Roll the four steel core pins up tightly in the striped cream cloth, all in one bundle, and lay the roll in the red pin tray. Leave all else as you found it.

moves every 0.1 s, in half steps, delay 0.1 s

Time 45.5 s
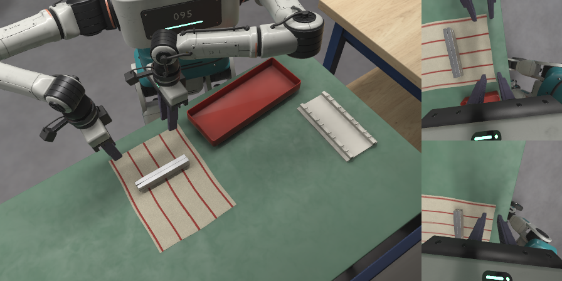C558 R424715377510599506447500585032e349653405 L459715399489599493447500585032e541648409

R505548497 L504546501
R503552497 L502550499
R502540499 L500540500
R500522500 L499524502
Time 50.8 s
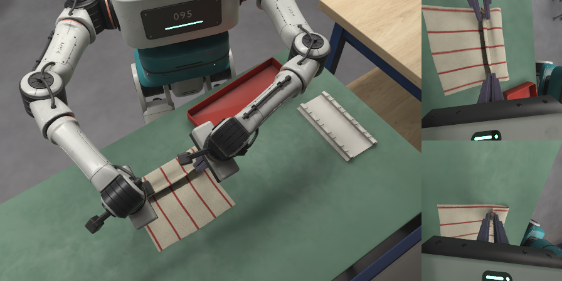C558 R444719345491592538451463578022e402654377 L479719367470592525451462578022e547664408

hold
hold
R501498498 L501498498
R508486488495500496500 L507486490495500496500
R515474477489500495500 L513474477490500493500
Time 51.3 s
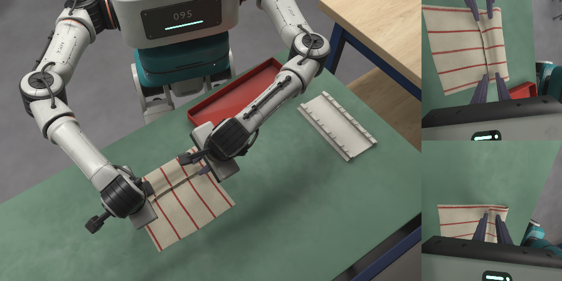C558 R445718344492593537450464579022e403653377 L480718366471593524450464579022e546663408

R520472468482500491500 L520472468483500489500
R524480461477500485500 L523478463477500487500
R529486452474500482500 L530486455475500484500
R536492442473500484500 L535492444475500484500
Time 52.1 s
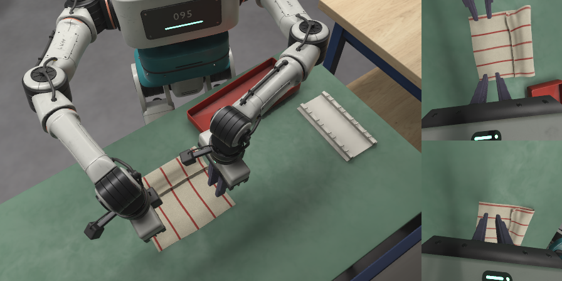C558 R459714323509599510447496585022e411652377 L494714344488599497447496585022e543655408

R516506475494500498500 L513508477
R505506491 L504508493
R499504498498500499500
R500502500
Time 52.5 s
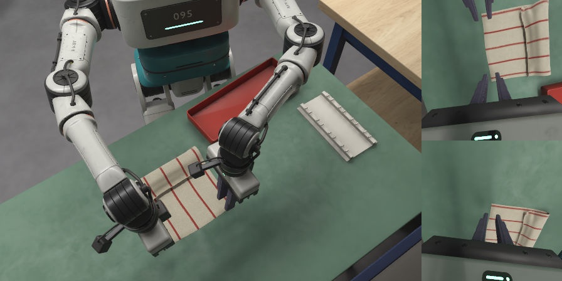C558 R461715318510599507447500584022e416653377 L496715340489599494447499585022e542656408

hold
hold
R499524502500500500504 L497524503500500500504
R496548505 L496546505
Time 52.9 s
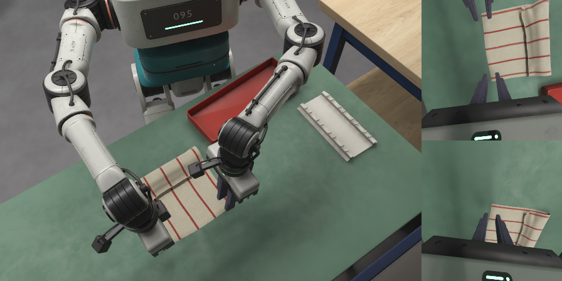C558 R462717318510599506447500585022e414654377 L496717340489599494447500585022e543657408

R497552503 L497552503
R498540499 L499542502
R499524502 L499524502
hold
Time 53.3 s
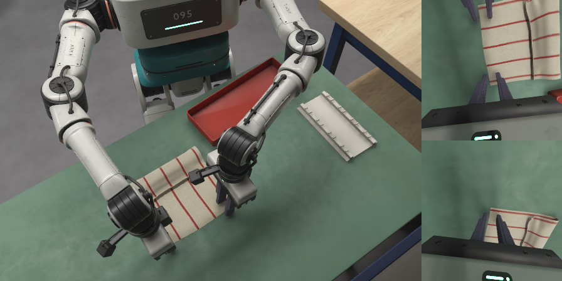C558 R461725319510599506447500585026e412658377 L496725341489599494447500585026e544661408

R500508500
hold
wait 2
R499508502500500500497 L499508502500500500497
R497508503 L496508505
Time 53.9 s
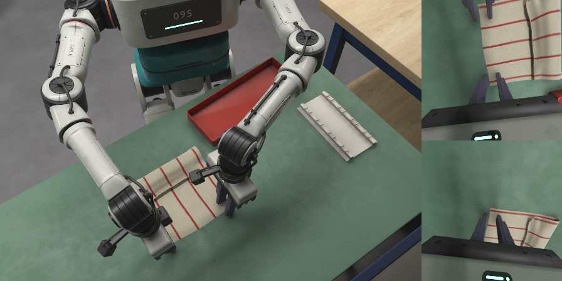C558 R461725319510599506447500585026e412657377 L496725341489599493447500585026e544661408

R496508505 L496508505
R496508505 L496508505
R496508505 L496508505
R497508503502500501497 L496508505500500500497
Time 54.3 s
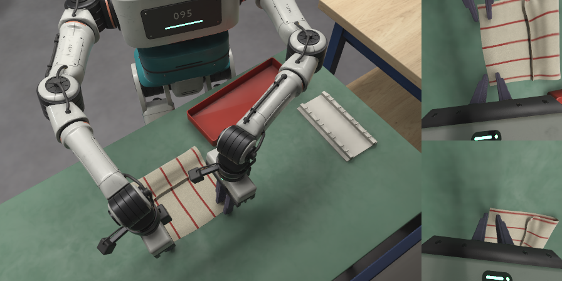C558 R461725320510599506447500585023e410657377 L495725342489599493447500585023e545661408

R496508505 L496508505
R496508505500500500497 L499508504502500501497
L499508504
R498508499501500498497 L499508502501500498497
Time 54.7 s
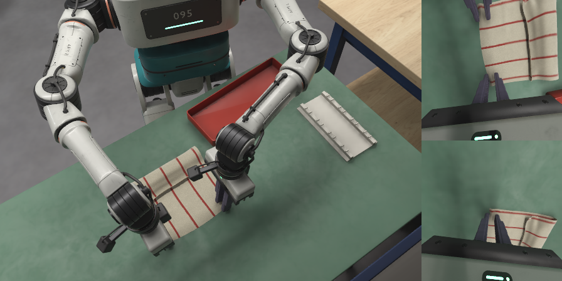C558 R460725321510599506447500585017e408657377 L495725343489599493447499584017e545661408

hold
R498508499502500501497 L500508500500500500497
hold
R501508498500500500497 L501508498500500500497
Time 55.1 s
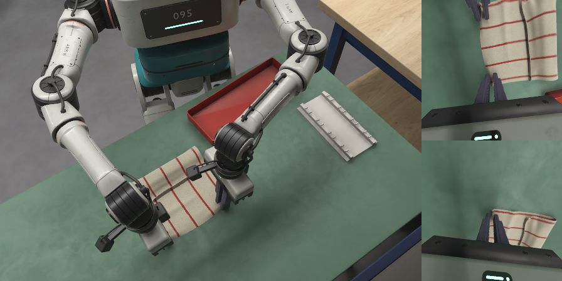C558 R460725321510599507447500585011e408657377 L494725343489599493447500585011e546661408

hold
R501508498500500500497 L501508498502500499497
hold
R498504499 L499504502500500500500
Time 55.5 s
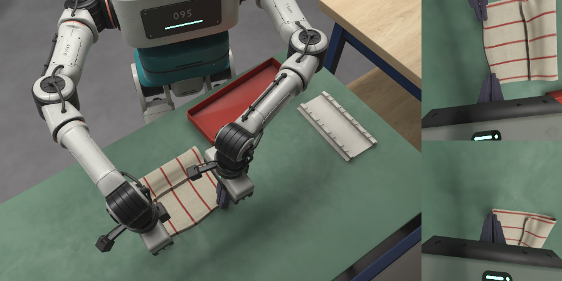C558 R460725321510599506447500585002e408657377 L494725343489599494447500585002e545661408

R493486508 L495488509e508486502
R486464519 L490464520e509470505
R478444533 L479444536
R469440547e435458514 L471440548
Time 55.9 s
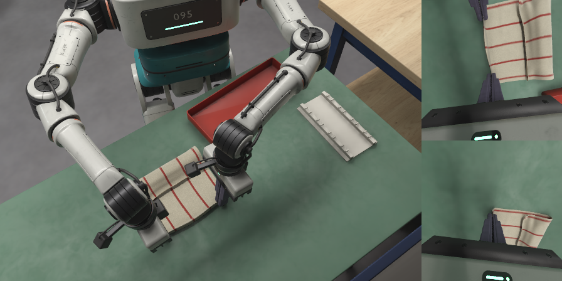C558 R458720324510599506447500585002e401653378 L493720346489599493446500584002e547656409

R460454563e418462522 L461454561
R452470578e409474527 L453472576
R446482584 L448482583
R445488586 L448486585
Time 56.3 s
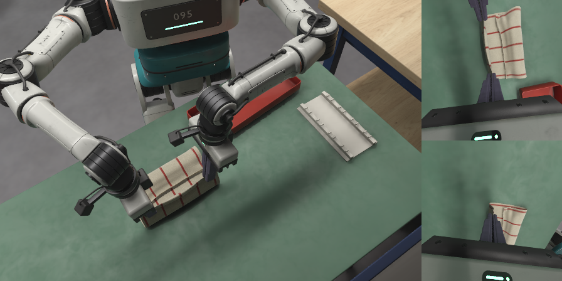C558 R449711338511599505447501585002e381646383 L483711360489599493446501584002e550651411

R445494586 L448494585
R445498586 L446500584
R445502586 L446502584e482488497
R446506584 L448506583e478488496
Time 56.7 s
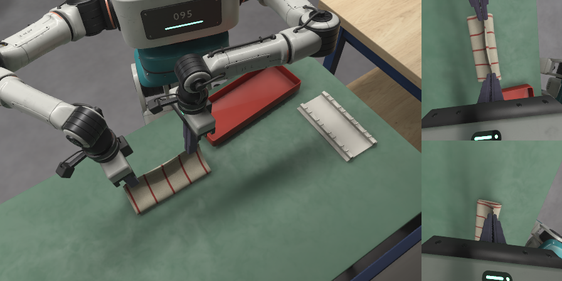C558 R437710357511599505447501585002e363647393 L472710379489599493446500584002e548649411

R451516575 L455518574e476492495
R461528561 L464530560e477504493
R474540540 L474540540
R485546523 L485544523
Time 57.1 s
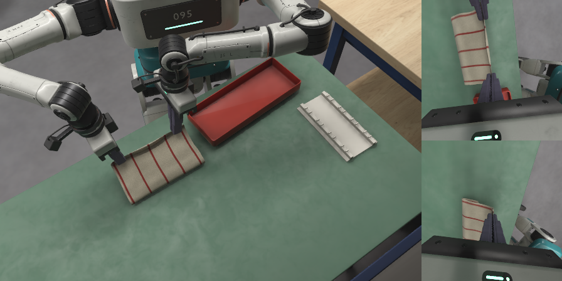C558 R428714372511599506447501585002e353651401 L463715394489599493447500585002e544649409

R493544510 L495542511
R496536505e495506503 L499536504
R498520501 L499522502
hold
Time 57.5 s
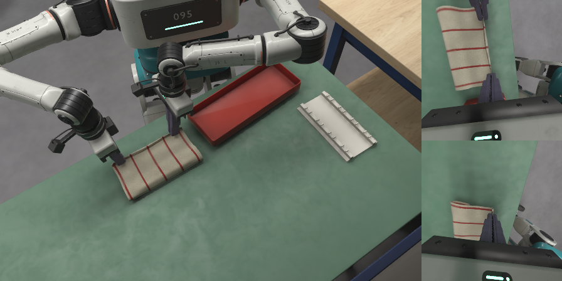C558 R426723374510599506447500585002e351653402 L461723396489599494447500585002e543653409

hold
R500500500
hold
hold
R500500500500500500524 L500500500500500500524
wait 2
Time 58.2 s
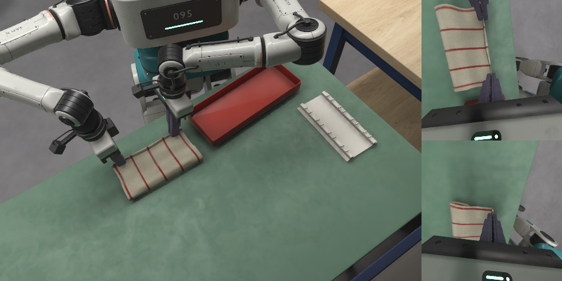C558 R426723374511599506447500585002e351653402 L461723396489599493447500585002e543653409

hold
hold
hold
R499498502 L500496500
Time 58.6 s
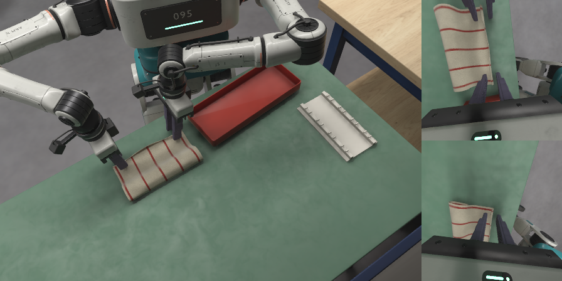C558 R426723374510599507447500585026e351653402 L461723396489599494447500585026e543653409

R497480503 L499478502
R498458501 L499460502
R506448487 L507450492
R515450469 L522450475
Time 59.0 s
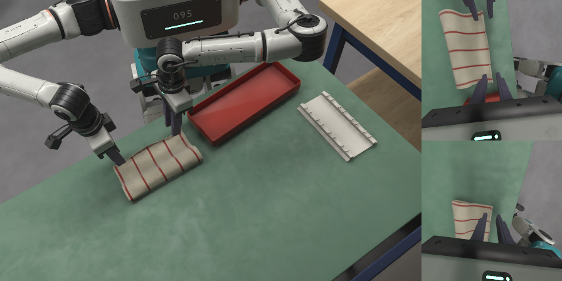C558 R427714372511599506447500585026e352651402 L462714395489599493447500585026e544649409

R524464447 L538462455
R531478432e549478462 L548476443
R529486436 L546488445
R524490449 L535492458e517496507
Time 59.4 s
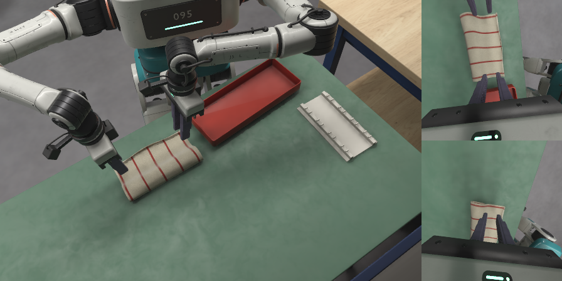C558 R433709359510599507447499585026e361647395 L472710384489599494447499585026e550649411

R512498472 L519496478
R503504490 L506502493
L501504498
hold
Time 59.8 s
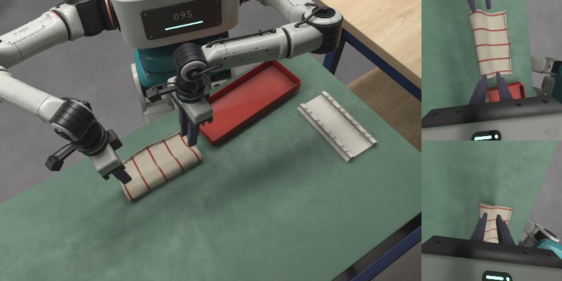C558 R434710357510599507447500585026e364647393 L473710382489599494447500585026e551648412

hold
hold
R507508492500500500540 L505508491500500500540
R512514481500500500540 L512514481500500500540
R515522477500500500540 L515522477500500500540
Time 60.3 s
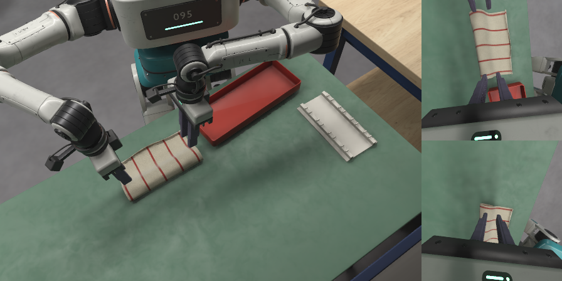C558 R435711355510599507447500585026e365647392 L475711380489599494447500585034e552650412

R512528481500500500540 L512528481500500500540
R507538490500500500535 L507538490500500500520
R503546497 L503546497
R500548500 L500548500
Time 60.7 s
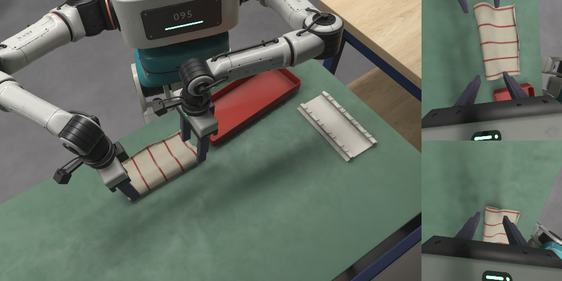C558 R437719352510599507447500585076e367650389 L476719377489599494447499585076e553654411

R500542500 L500542500
R500526500 L500526500
hold
hold
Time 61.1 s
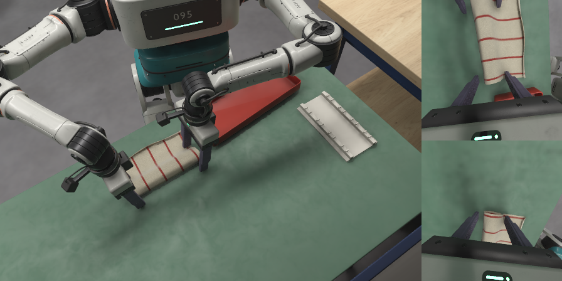C558 R437725352510599507447500585076e367653389 L476725377489599494447499585076e553657411

hold
R498502499500500500460 L500502500501500498460
R498502499500500500460 L500502500501500498460
R500502500500500500460 L500502500500500500460
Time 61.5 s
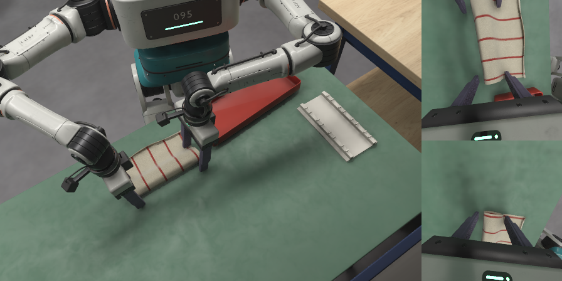C558 R437725352510599507447500585075e367653389 L476725377490599494447499585066e552657411

R500502500500500500460 L501500498500500500460
R500502500498500499460 L501502498498500499490
R500502500498500499490 L500502500498500499490
R500502500500500500490 L500502500500500500490
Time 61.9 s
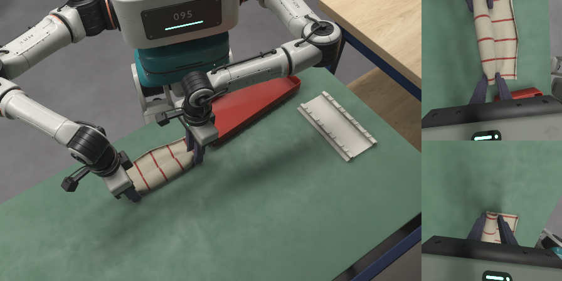C558 R437725352510599506447500585013e367653389 L476725377490599494447500585026e552657411

R502502501500500500492 L500502500500500500490
R500502500500500500494 L500502500500500500490
R500502500500500500490 L501502498500500500492
R500502500500500500490 L501502498500500500492
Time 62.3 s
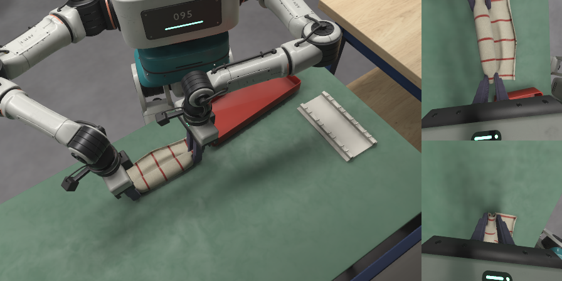C558 R437725352510599506447500585016e367653389 L476725377489599494447500585016e552657411

R501502498500500500492 L501502498500500500492
hold
R500502500500500500492
R500502500500500500493 L500502500
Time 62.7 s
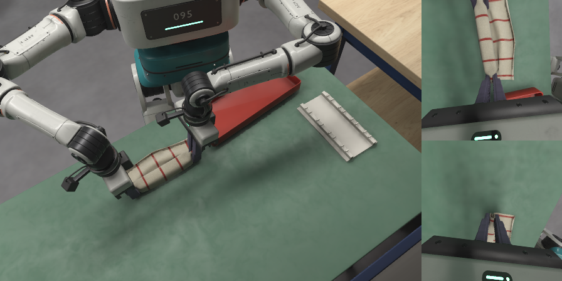C558 R437725353510599507447500585007e367653389 L476725377489599494447499585008e552658411

hold
hold
hold
hold
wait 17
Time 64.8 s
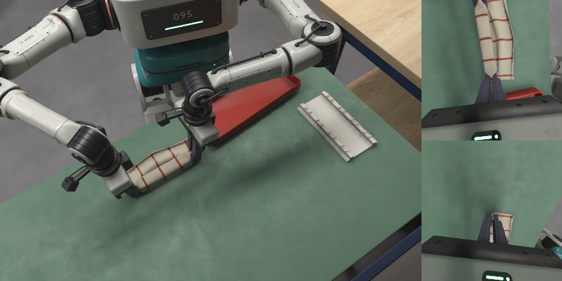C558 R437725352510599507447500585008e367653389 L476725377489599494447500585008e553658411

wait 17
R500478500 L500478500e499482502
R502454501 L502454501e501470504
R508432502 L509432505e506464508
R517418507 L517422507e513462512
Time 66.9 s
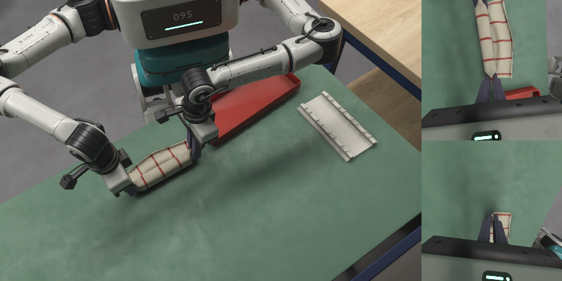C558 R437719353510599507447500585008e368650389 L477719377489599494447499585008e553653412

R528408512 L528410512e523456519
R539408518 L540406520
R555416525e542454493 L554416528
R572430532502498501500e555456489 L571432535502498501500
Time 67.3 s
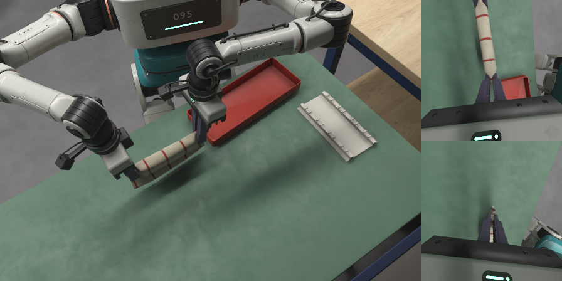C558 R444700356510599506447500585008e374640389 L484700381489599493447500585008e560644417

R588456541502496501500e567466484 L588454542504496501500
R600478544504496501500e577476481 L598476550504496501500
R607492546504496501500e587480482 L601492553504496501500
R609500549504494501500e592484485 L603500555504496501500
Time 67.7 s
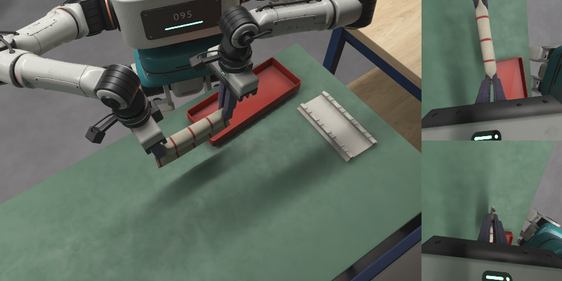C558 R467692366508599509444497583008e391634385 L506692392488599495444497583008e578644430

R609502549502494501500 L604502556504494501500
R609502547502496501500 L604502556506494502500
R607504546504496501500 L601502553506496502500
R602504545504496501500 L595502551504496501500
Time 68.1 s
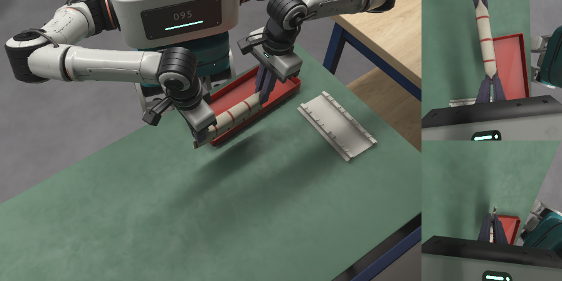C558 R488692375506599511442495581008e414633384 L526692402486599497441495581008e594651450

R581502536502496499500 L577500542e535516579
R557502525 L556500529502498499500e521508556
R528504510501498498500 L527502514
R510504501 L507502504
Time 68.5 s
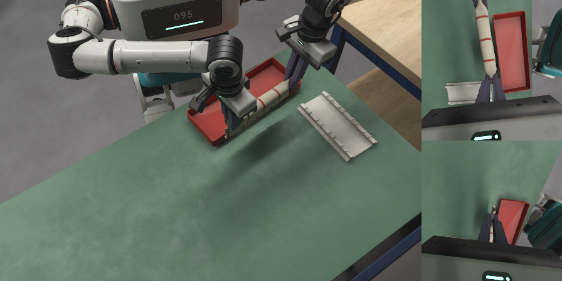C558 R504693382505599513439493579008e427633386 L541693410486599498440493579008e599653463

R501502498 L500502500
hold
hold
hold
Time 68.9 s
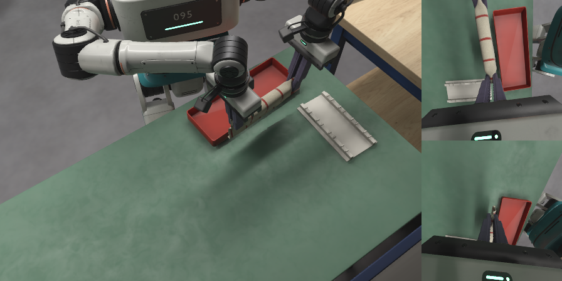C558 R504694382505599513439493579008e427634386 L541694410486599498440493579008e599654463

hold
hold
hold
hold
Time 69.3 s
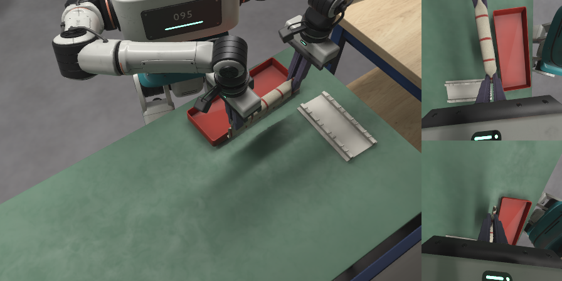C558 R504694382505599513439493579008e427634386 L541694410486599498440493579008e599654462

hold
R496526505 L496524505
R492552512e486514490 L492552512
R482564524e477514487 L484564525
